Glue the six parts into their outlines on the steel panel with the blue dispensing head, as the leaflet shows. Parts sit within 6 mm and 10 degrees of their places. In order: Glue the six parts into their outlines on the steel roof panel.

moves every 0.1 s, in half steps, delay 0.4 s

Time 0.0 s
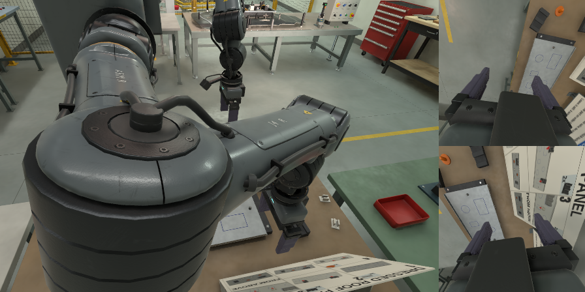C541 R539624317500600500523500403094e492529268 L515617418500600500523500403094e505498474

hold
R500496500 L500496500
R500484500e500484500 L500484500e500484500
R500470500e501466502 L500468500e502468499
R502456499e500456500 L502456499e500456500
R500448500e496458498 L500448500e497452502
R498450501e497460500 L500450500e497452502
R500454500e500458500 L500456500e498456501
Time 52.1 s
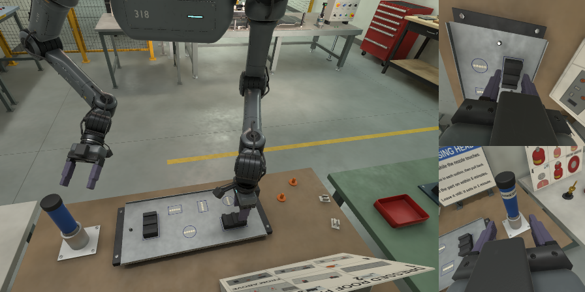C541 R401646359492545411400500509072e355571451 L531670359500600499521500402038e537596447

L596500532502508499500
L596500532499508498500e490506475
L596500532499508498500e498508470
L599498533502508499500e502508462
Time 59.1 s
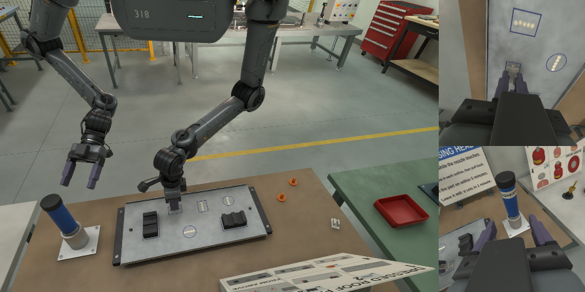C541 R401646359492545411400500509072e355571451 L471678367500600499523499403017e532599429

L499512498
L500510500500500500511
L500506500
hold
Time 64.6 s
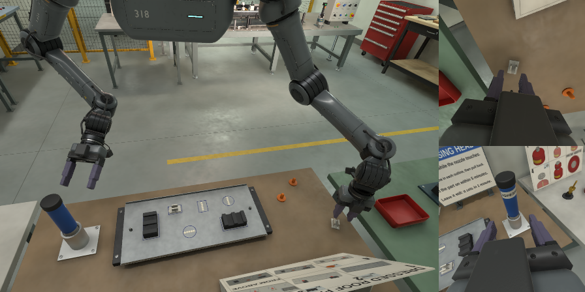C541 R401646359492545411400500509072e355571451 L619676360500600500404500527035e579586424

L498542501
L500534500500500500465
L502522499
L500512500
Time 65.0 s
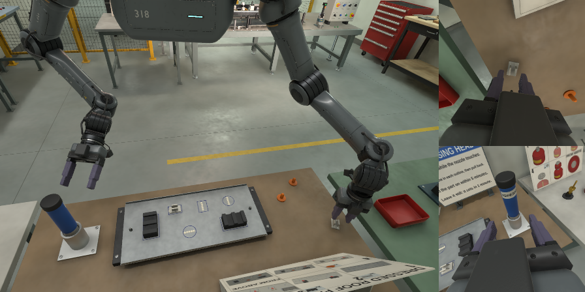C541 R401646359492545411400500509072e355571451 L618680360500600500404500527035e579586423

L500504500
hold
hold
hold
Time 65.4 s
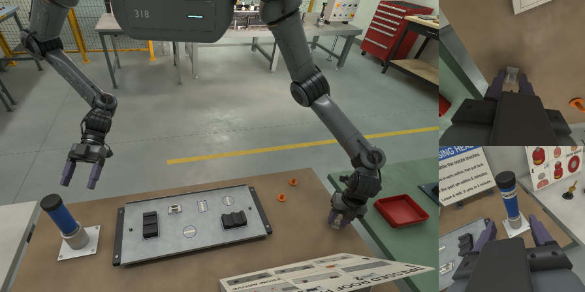C541 R401646359492545411400500509072e355571451 L618688360500600500404500527035e579586420

hold
hold
L500486500
L500472500
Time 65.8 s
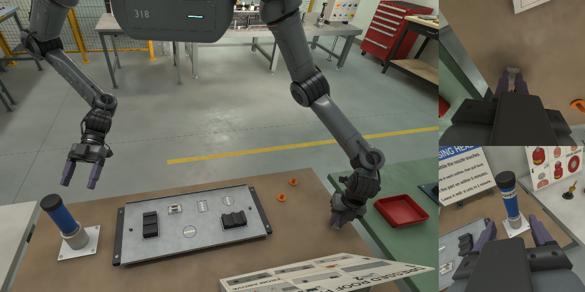C541 R401646359492545411400500509072e355571451 L618688360500600500404500527017e579586420

L500458500
L496446501
L474442501500496500500
L447446505500490500500
L420468508501488502500e439532524
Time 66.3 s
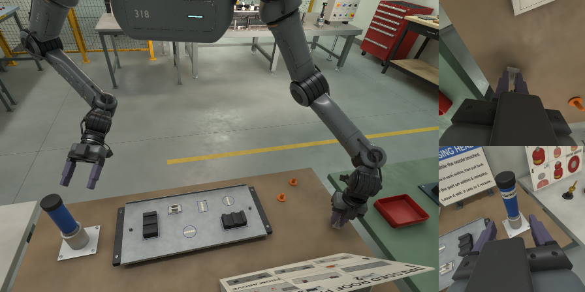C541 R401646359492545411400500509072e355571451 L618685360500600500404500527017e579586422

L402492511501488502500e427532525
L392502510501488502500
L391502509500488500500
L394502509500488500500
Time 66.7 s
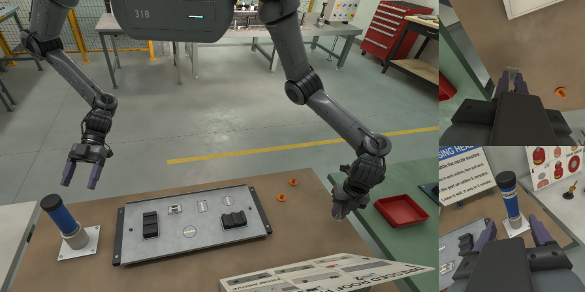C541 R401646359492545411400500509072e355571451 L612673361501600499403501524017e575589428

L392502510501488502500
L394502509501486502500
L394500509500486500500
L394500509498488501500
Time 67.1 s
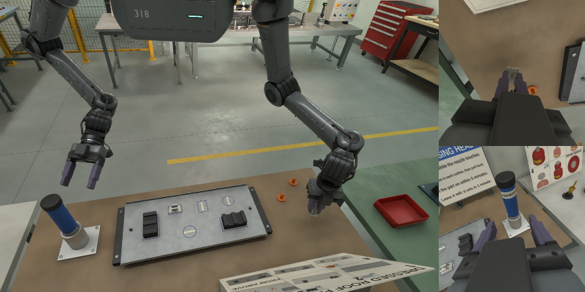C541 R401646359492545411400500509072e355571451 L590671363501600500401501515017e559595434

L394502509498488501500
L394500509500488500500
L394500509500488500500
L394500509498488501500
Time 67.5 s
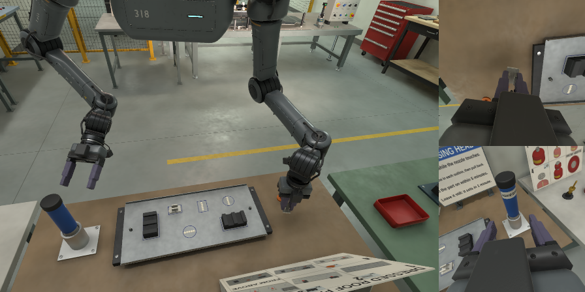C541 R401646359492545411400500509072e356571451 L566671365500600500400500504017e546597442

L395500511498488501500
L395500511501488502500
L394500509501488502500
L393500508498488501500
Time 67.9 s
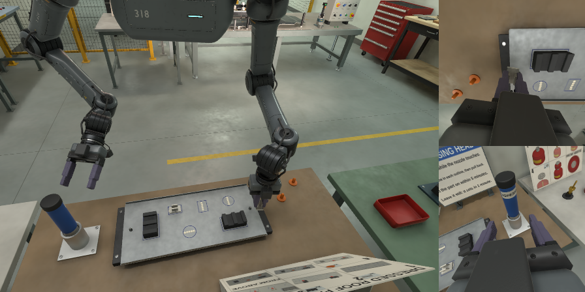C541 R401646359492545411400500509072e355571451 L543671367501600500400501495017e544595450

L397502510498488501500
L405512508500490500500
L417524507500492500500
L451530503
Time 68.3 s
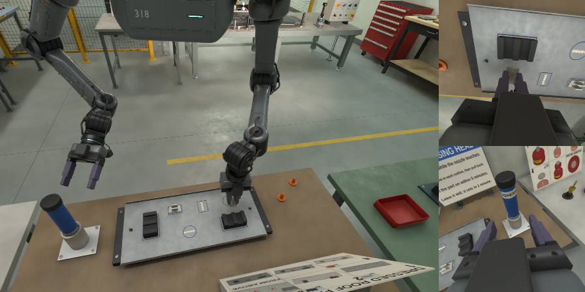C541 R401646359492545411400500509072e355571451 L519671369500600500401500485017e548594450

L482530503501498502500
L496518501
hold
hold
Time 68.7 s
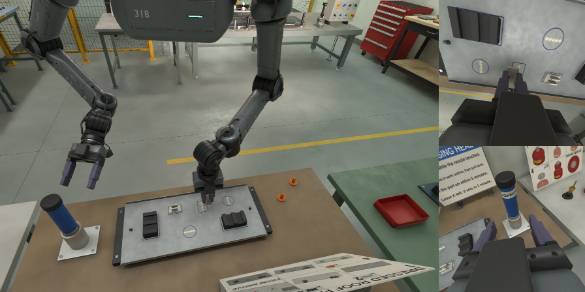C541 R401646359491545411400500509072e355571451 L498674371501600500403501478017e551596441

hold
L500508500
L500516500
L500516500
